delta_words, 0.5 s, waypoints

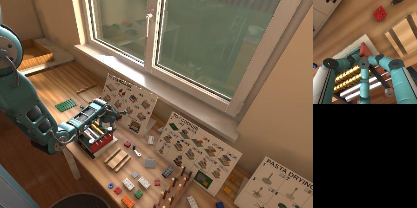R -199 788 673, -1 100 -1, -25 -1 -97, 19, tips 0 -20 153, 14 8 152, -14 8 152. Base. Camera 918, 6 64 76, 99 -10 0

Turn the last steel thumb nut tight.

R right 1 up 4 away 2 cw 1 tipright 1 close 14t500516493i489490493m512488492 B500500500
